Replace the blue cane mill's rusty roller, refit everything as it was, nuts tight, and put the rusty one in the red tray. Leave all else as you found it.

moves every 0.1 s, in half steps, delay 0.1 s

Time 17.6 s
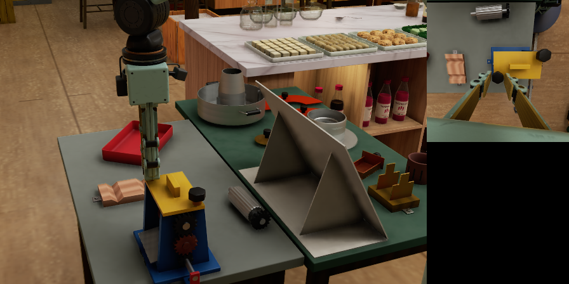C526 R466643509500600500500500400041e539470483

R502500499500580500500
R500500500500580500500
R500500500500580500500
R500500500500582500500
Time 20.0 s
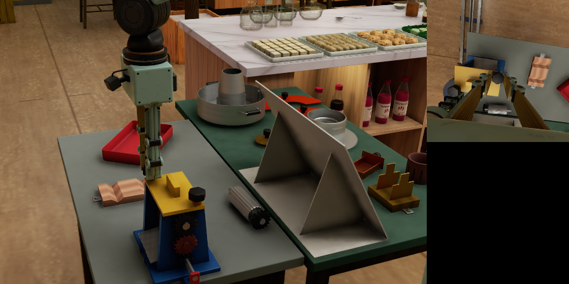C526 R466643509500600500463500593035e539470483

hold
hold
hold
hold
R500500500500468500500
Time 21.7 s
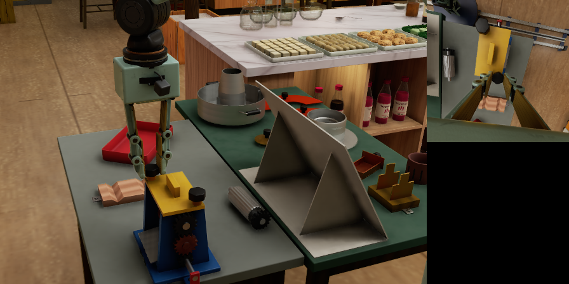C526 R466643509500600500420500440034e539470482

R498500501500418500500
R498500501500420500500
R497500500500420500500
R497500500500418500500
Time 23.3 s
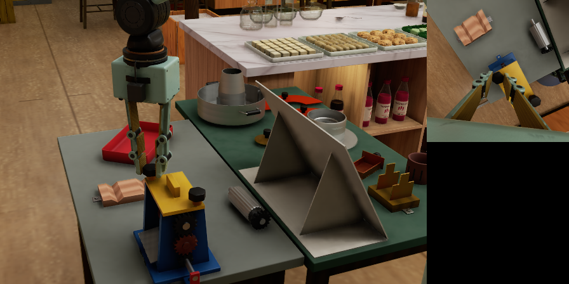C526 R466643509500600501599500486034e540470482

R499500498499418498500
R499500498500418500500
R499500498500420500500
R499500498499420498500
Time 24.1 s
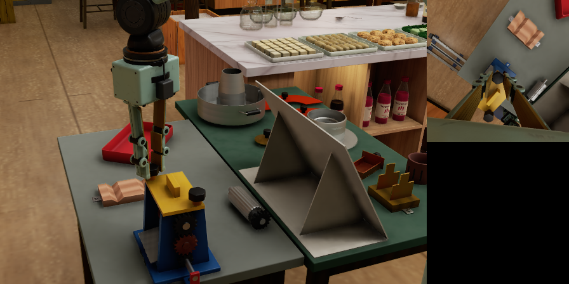C526 R466643509500600500554500584042e540470482

R500500500
R501500502499504498500
R500500500500532500500
R500500500500564500500
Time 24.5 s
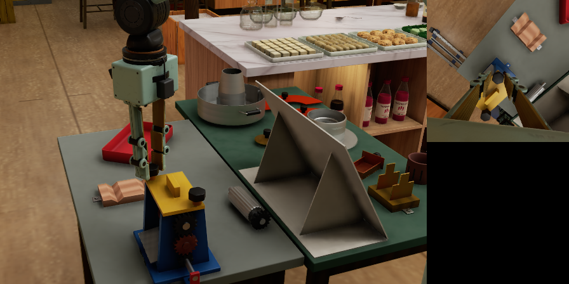C526 R466643509500600500567500574042e539470482

R502498499500580500500
R500500500500582500500
R500500500500582500500
R500500500500582500500
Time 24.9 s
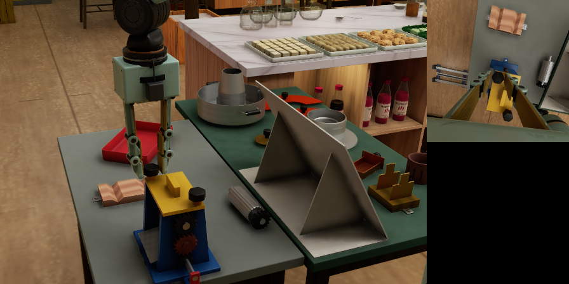C526 R466643509500600500598500522042e540470482

R500500500500582500500
R500500500500582500500
R500500500500582500500
R500500500500582500500
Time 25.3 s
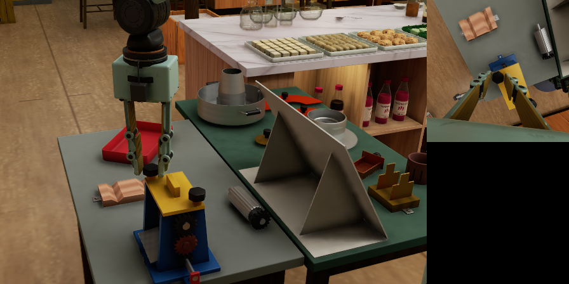C526 R466643509500600500592500462042e540470482

R500500500500582500500
R500500500500584500500
R500500500500584500500
R500500500499582498500
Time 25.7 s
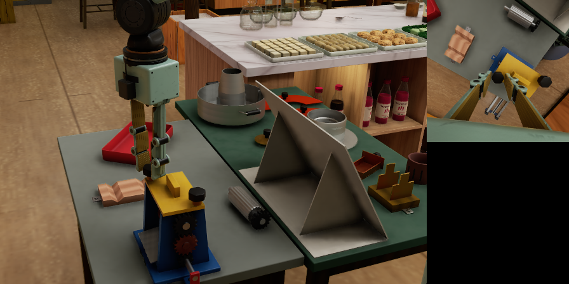C526 R466643509500600500553500415042e540470482

R500500500499580498500
R500500500500582500500
R500500500500582500500
R500500500500582500500
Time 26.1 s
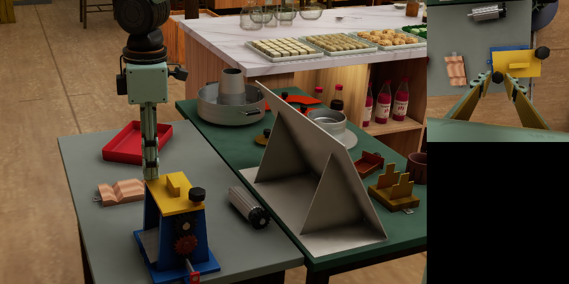C526 R466643509500600500494500400042e540470483

R498500501500582500500
R500500500502582499500
R500500500500582500500
R500500500500584500500
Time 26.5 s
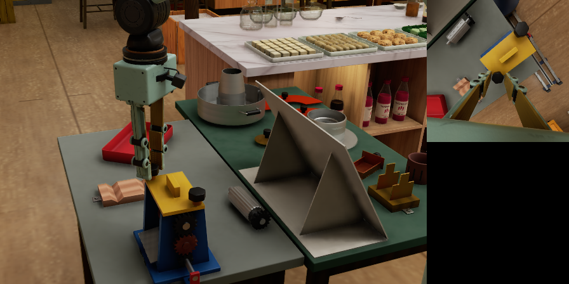C526 R466643509500600500444500417042e540470482

R501500502500584500500
R500500500500582500500
R500500500500582500500
R500500500500582500500
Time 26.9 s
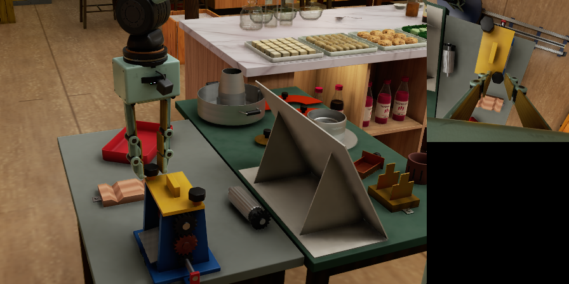C526 R466643509500600500404500473042e540470482

R500500500500582500500
R500500500500582500500
R500500500500582500500
R500500500500582500500
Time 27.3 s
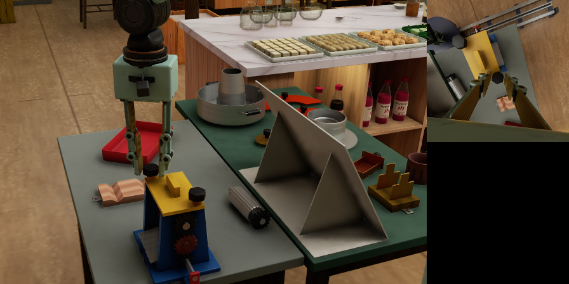C526 R466643509500600500403500526042e540470482

R500500500500584500500
R500500500500584500500
R499500498500582500500
R500500500500582500500
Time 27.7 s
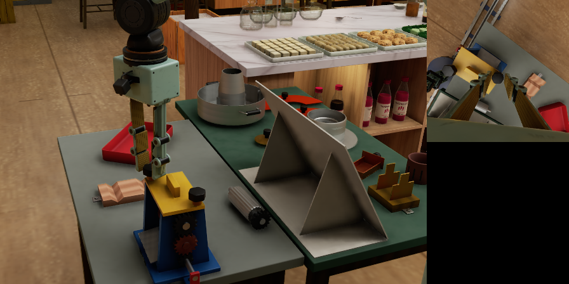C526 R466643509500600500443500582042e540470482

R500500500500578500500
R500500500500550500500
R500500500500518500500
hold
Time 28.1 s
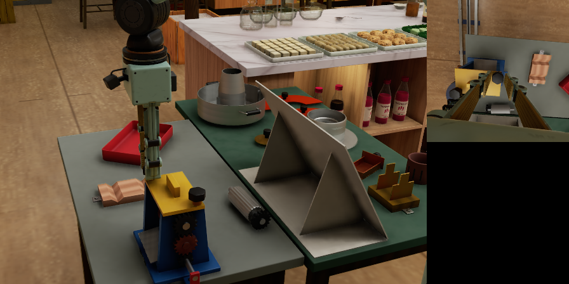C526 R466643509500600500471500596042e540470482

R500500500500500500479
hold
hold
hold
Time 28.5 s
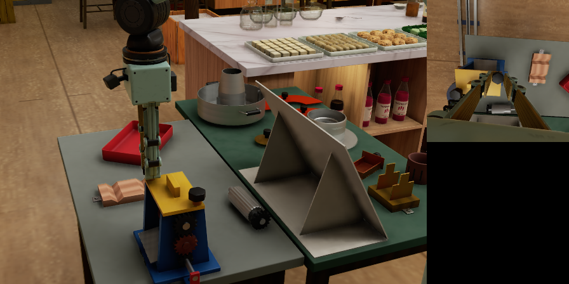C526 R466643509500600500471500596035e540470482

hold
hold
hold
hold
R500500500500466500500
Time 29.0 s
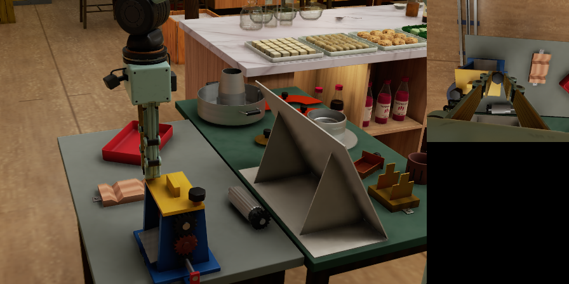C526 R466643509500600500471500596034e540470482

R500500500500430500500
R500500500500416500500
R500500500500418500500
R500500500500418500500
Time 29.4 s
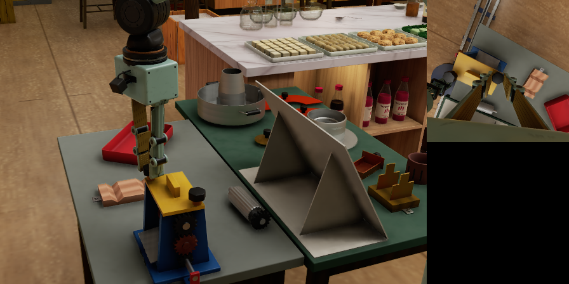C526 R466643509500600500420500559034e540470482

R500500500500418500500
R500500500500418500500
R500500500500418500500
R500500500500418500500
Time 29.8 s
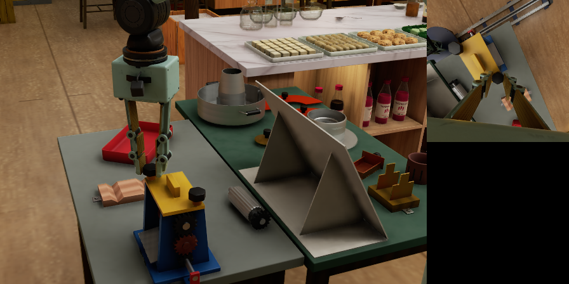C526 R466642509500600500400500510034e540470482

R498500501500418500500
R498500501500416500500
R498500501500416500500
R498500501500418500500
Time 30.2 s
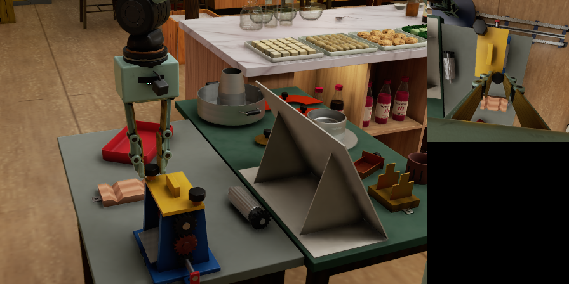C526 R466642509500600500413500450034e540470482

R498500501500418500500
R498500501500418500500
R498500501500418500500
R497500500500418500500
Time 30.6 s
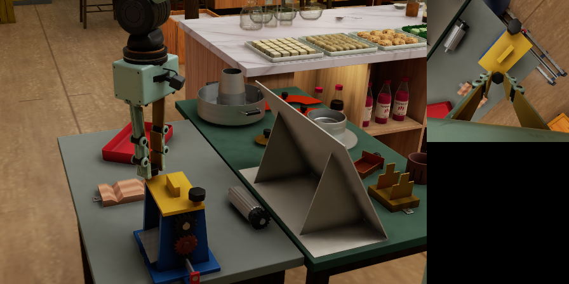C526 R466642509500600500465500406034e540470482

R497500500500418500500
R497500500500418500500
R497500500500416500500
R497500500500418500500
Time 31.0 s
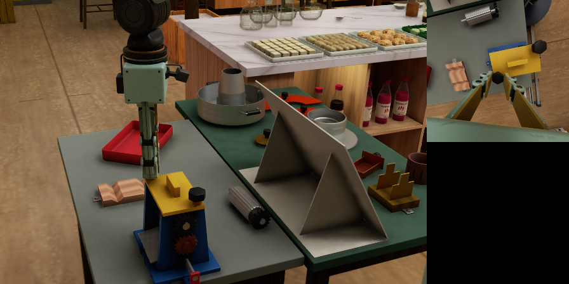C526 R466642509500600500519500402034e540470482

R497500500500418500500
R497500500500418500500
R499500498500418500500
R499500498500418500500
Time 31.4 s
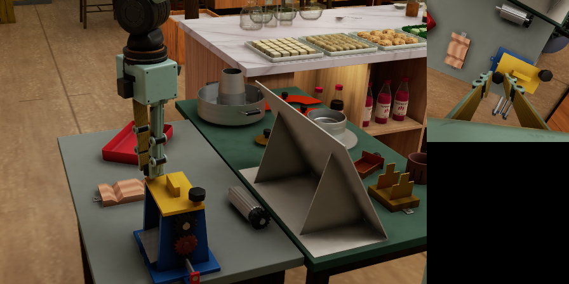C526 R466642509500600500572500431034e540470482

R499500498500416500500
R499500498500418500500
R499500498500418500500
R499500498500418500500
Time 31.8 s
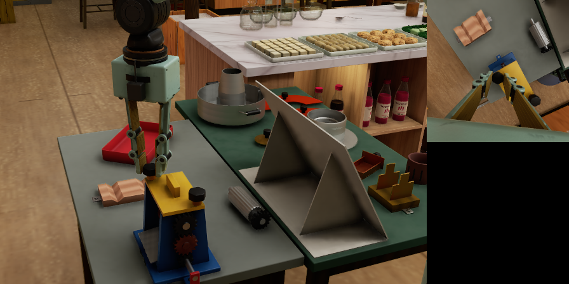C526 R466642509500600500599500485034e540470482

R499500498500416500500
R499500498500416500500
R499500498500418500500
R499500498500422500500
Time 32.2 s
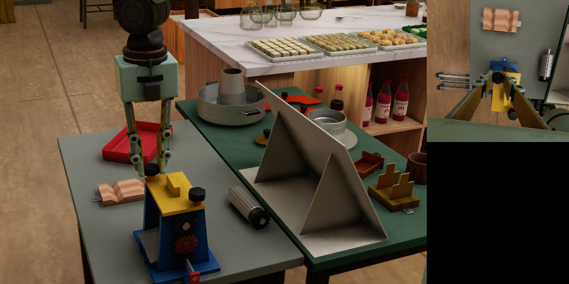C526 R466642509500600500589500545034e540470482

R499498498500426500500
R499496498500436500500
R499494498500452500500
R500494500500472500500
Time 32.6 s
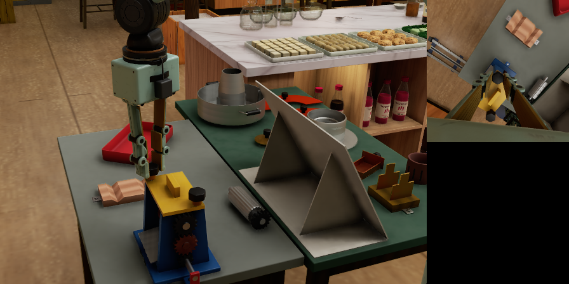C526 R466642509500600501559500581034e540469482

R500498500500488500500
hold
hold
hold
R500476500500502500500
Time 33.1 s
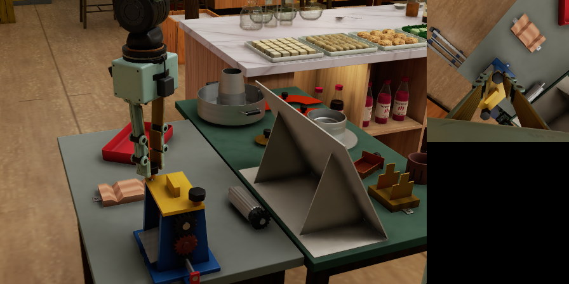C526 R466642509500600501554500584034e540469482

R497454500500506500500
R487444500500518500500
R471456501499530498500
R456476501499536498500
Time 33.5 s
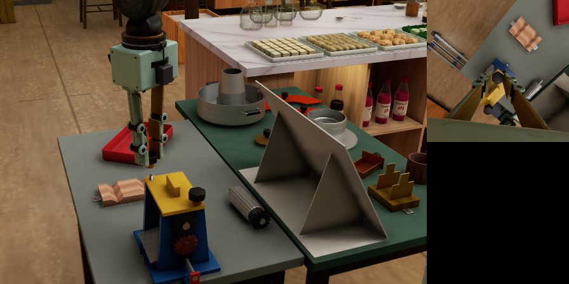C526 R463632509500600501565500576034e544466480

R446492501499538498500
R441508501500538500500
R444520502501536502500
R451532501501536504500
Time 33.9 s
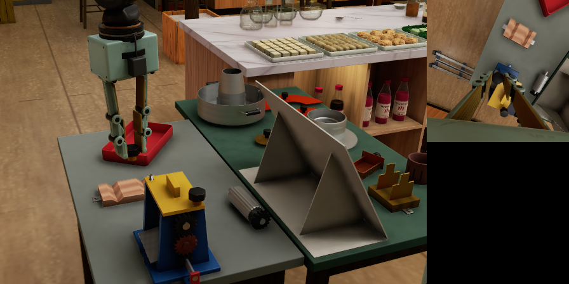C526 R451632509502600500583498556034e536472481

R457542502501538504500
R464550502500538503500
R473554500500538503500
R478558501502538503500
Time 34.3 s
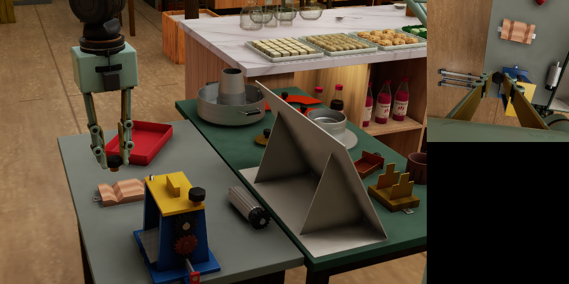C526 R444641509502600499594499533034e527480483

R483556500502536503500
R486558501501536502500
R490558500501538502500
R492560499500538503500
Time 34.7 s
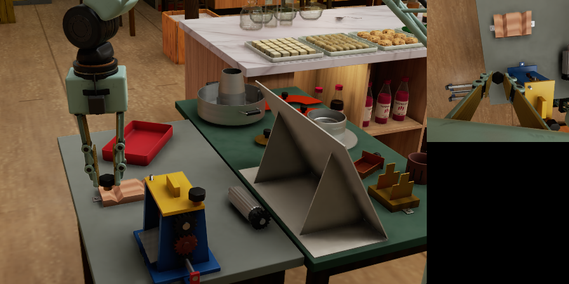C526 R440653510501600500600499506034e520488484

R494560499500536503500
R496560501501536502500
R496558501500538500500
R497558500500538500500
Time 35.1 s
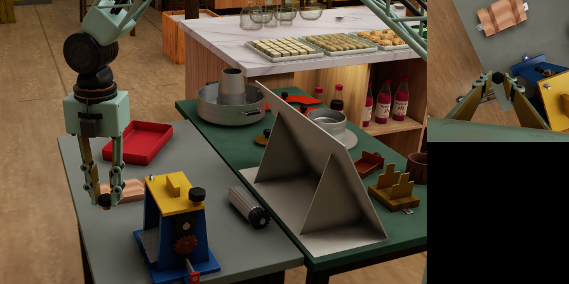C526 R439666509501600500598499478034e514495486

R497560500501536502500
R499560498501536502500
R500556500501536502500
R500544500501528502500
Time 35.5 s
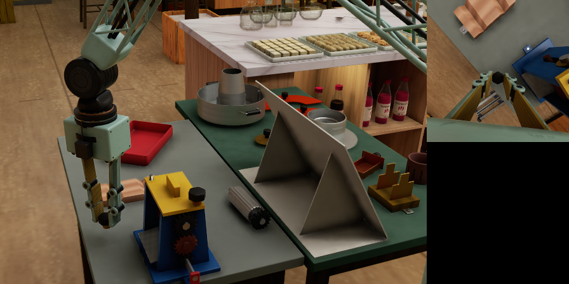C526 R438680509501600500586499449034e508503488

R500530500501518502500
R500516500500510500500
hold
hold
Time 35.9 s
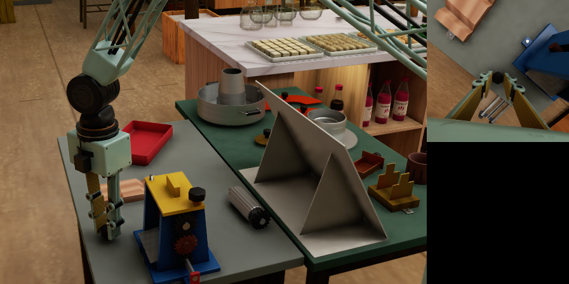C526 R438684509501600500581500441034e506506488

R500502500500500500515
hold
hold
hold
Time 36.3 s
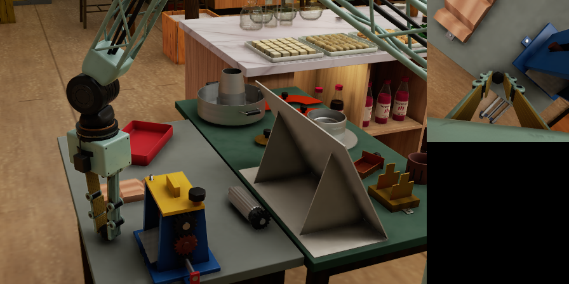C526 R438684509500600500581500441038e506506488

hold
hold
hold
hold
R500474500500504500500
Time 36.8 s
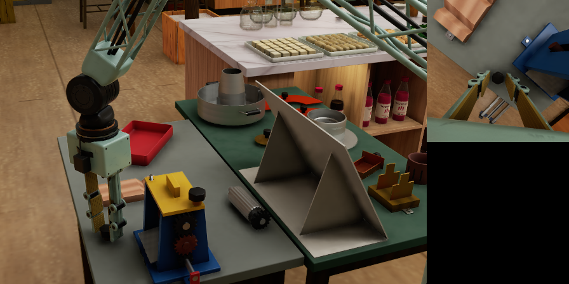C526 R438685509501600500581500441049e506506488

R500446500500508500500
R502414499500520500500
R502402499500532500500
R504392499500538500500
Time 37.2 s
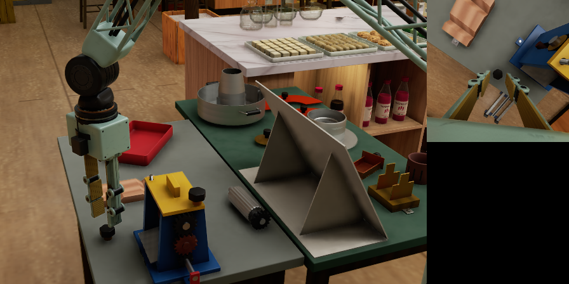C526 R439669509500600500571500430049e514496486

R506392498499538498496
R509394496499538498500
R512392493499538498500
R517392490499538498500
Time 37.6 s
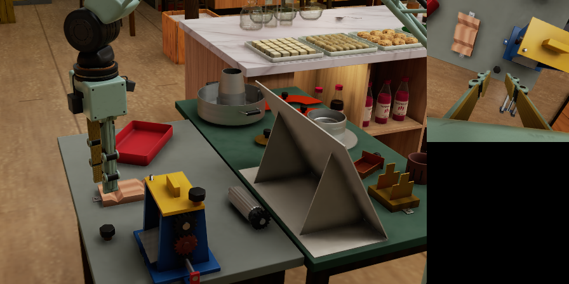C526 R441645508499600500549501413045e525482482

R520396490500538497500
R529398486499538496500
R538400481498538497500
R549408479498538497500
